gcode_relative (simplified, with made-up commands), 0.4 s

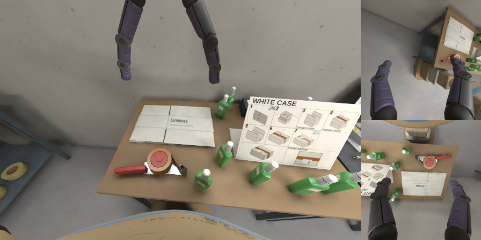R 281 41 468, 0 0 -100, 0 100 0, 126, tips 0 -74 146, 0 74 147. L 236 696 378, 40 -30 -87, 24 -87 42, 126, tips 0 75 146, 0 -74 147. Base. Head 4 48. Camera 95 10 564, 66 4 -75, 7 -100 0

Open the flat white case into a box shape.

T1 G91 G1 X0.4 Y0.1 Z0.0
T2 G91 G1 X73.2 Y-44.6 Z-32.9 A-29.9 B-7.4 C15.9 S126.1
